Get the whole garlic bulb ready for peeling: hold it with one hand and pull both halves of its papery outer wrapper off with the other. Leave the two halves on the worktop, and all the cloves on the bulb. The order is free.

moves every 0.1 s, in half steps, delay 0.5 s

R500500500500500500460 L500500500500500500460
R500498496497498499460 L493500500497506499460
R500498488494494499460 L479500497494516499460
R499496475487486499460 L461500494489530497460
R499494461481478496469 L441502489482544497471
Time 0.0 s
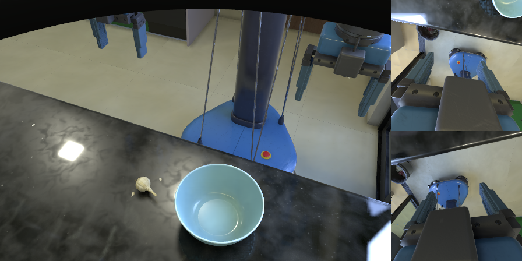C546 R456601409500600500408500540094e484565480 L556592351500600500408500540094e580558424

R500490451475474494500 L430502487479552497500
R498490444472472494500 L426502487478554495500
R499490442472470494500 L426500487478554495500
R500488443471470495500 L427502489479556497500
R501488445471470495500 L426502487479556497500
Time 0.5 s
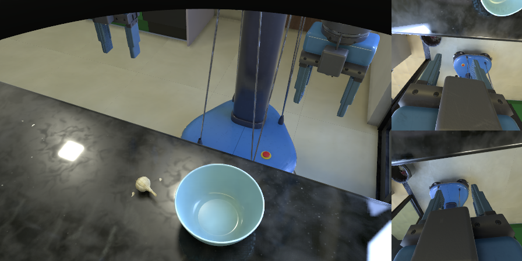C546 R456600403502600491405505530054e483565479 L548593350501600492419505559049e577558425

R500488443471470495500 L426502487479554497500
R500488443472470494500 L424500488479554497500
R501488445472470494500 L425500490479554497500
R501488445471470495500 L424500488477554498500
R502488447471470495500 L423500489477556498500
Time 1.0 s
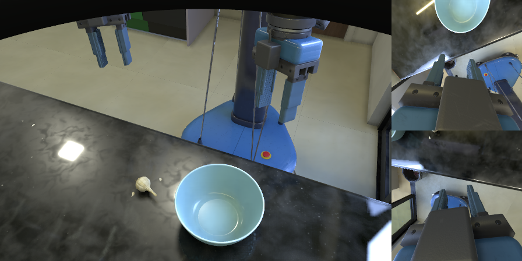C546 R456597388514594468401514500044e480563477 L527593347495596472460523589048e570558429

R502486447471470495500 L424498491479556497500
R502486447471470495500 L424498491479554497500
R503488448473470495500 L424500491479554497500
R501488452475472494500 L425500493479554497500
R500488462481478496500 L437500494482546497500
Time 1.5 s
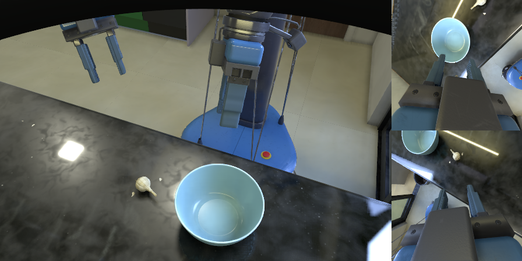C546 R456594372530581450407515467044e475559471 L506594344480589460509543590048e565557430

R501492476486486497500 L453500496486534500500
R503494489492492498500 L474500500493520500500
hold
hold
hold
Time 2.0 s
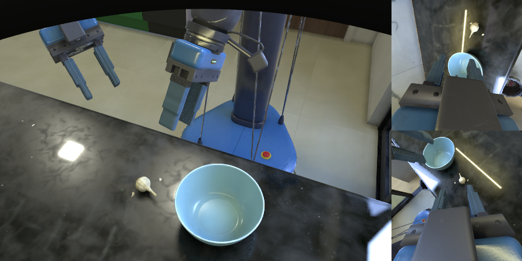C546 R456591359548567443419509441044e468550462 L486594341463582457551557565048e560553427

R500500500
R499504498 L500504500
R500514500e501516502 L500514500e501516502
R500528500e502534503 L500528500e501532502
R501542502e501544502 L500540500e500542500
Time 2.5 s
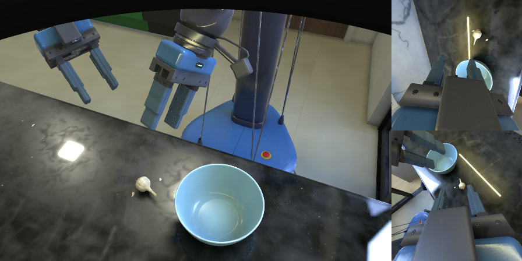C546 R457590357551564443422507438044e466548460 L483594341459581458556559558048e559552427

R500548500e500544500 L500548500e501544502
R500554500e500544500 L500554500e501544502
R500548500e500544500 L500548500e501544502
R500544500e501544502 L500542500e501544502
R500544500e501544502 L501542502e501544502
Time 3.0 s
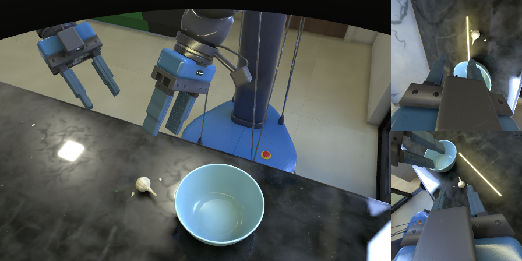C546 R457596357551564443422507438044e466554460 L483600341459581458556559558048e559557427

R500540500e501544502 L501542502e501544502
R500540500e501544502 L500542500e500544500
R500542500e501546502 L500542500e500544500
R500542500e501546502 L500542500e501544502
R500536500e501546502 L500536500e501544502
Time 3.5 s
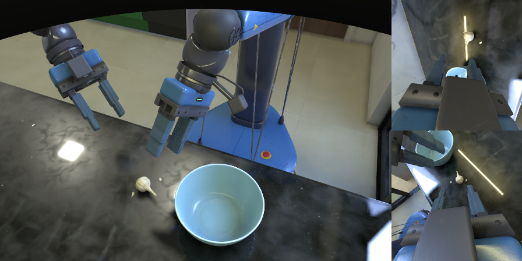C546 R457610357551564443422507438044e466566460 L483614341459581458556559558048e559570427

R501524502e502538503 L500524500e500536500
R501510502 L500510500
hold
hold
hold
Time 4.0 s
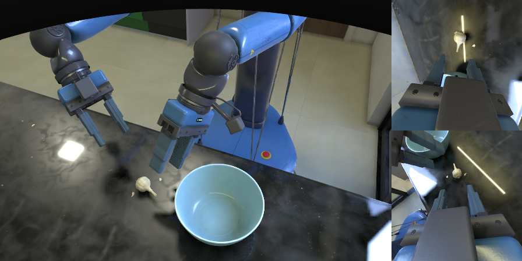C546 R456621357551564443422507438044e466578460 L483625341459581458556559558048e559582427

hold
L497510492499500498467
L491520482
L487528475
L485532472
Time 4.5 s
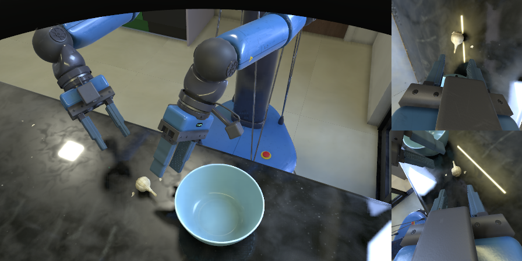C546 R457623357551564443422507438044e466580460 L483626341459581458556559558048e558584427

L486530478
L488524484
L491522489
L490516492
L495510496
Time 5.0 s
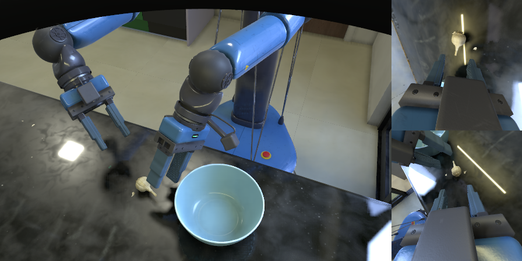C546 R457623357551564443422507438044e466580460 L480632336460581458557558558038e555579422

hold
hold
hold
hold
R500500500 L500500500500500500485
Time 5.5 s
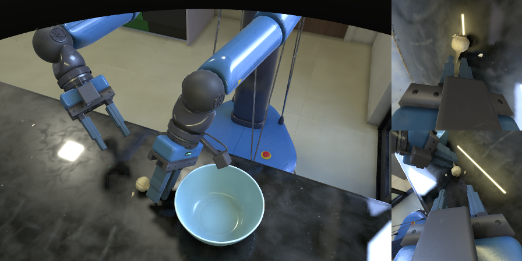C546 R457623357551564443422507438044e466580460 L477638333460581458557558558015e551573418

hold
hold
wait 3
R502498499 L500494500
R504496495 L500482500
R508490490 L500466500502500503500
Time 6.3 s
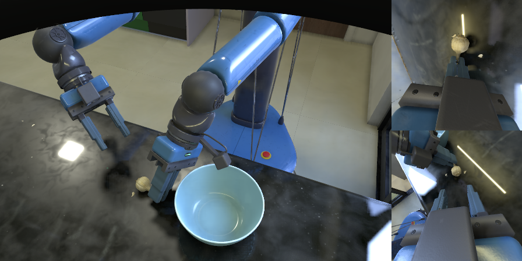C546 R457623357551564443422507438044e466580460 L477638333459581458556559558003e551573418

R513484487 L499450503506500510500
R521478480 L499450503512500519500
R525472475 L497464502517502527500
R526468470 L497476502520502532500
R528470469 L497480502520500532500
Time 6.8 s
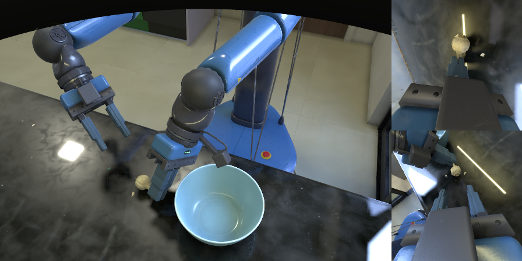C546 R457622356551564443422507438044e467580459 L477634333459581458556559559002e552574418

R524474471 L497480502520500532500
R522478475 L495478503520502532500
R521486480 L497478502520502532500
R517496482 L497476502520502532500
R514506484 L498478504517502527500
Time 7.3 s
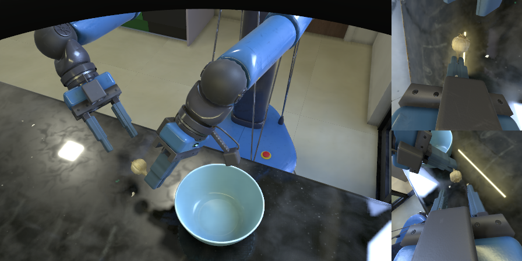C546 R464615349551564443422507438044e469577455 L476624334440574471541561568002e558576416

R513512487 L498484501513500520500
R510512489 L498490501508500514500
R506508491
R504504495
R503502498
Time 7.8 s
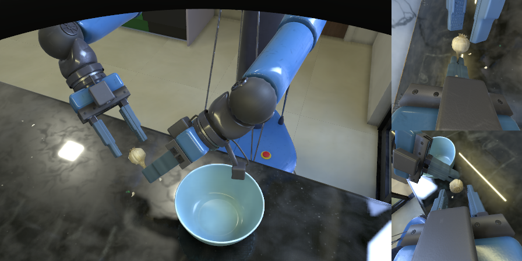C546 R469612343551564443422507438044e470573450 L475618334420558484525557578002e562575412

hold
hold
hold
R501498502
R502498503498500501473
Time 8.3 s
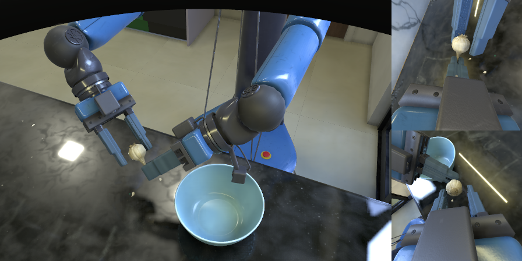C546 R470615341551564443422507438044e471571448 L475617334417553486522555581002e563574411

R502500503
hold
hold
hold
hold
R500498500
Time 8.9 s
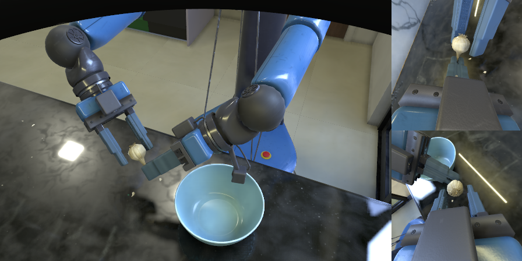C546 R471615341551564442422506438044e471572449 L475617334417554486522555580002e563574412

R503494498
R506488494
R506486491500500500500
R506488491
R506490494
R502492496
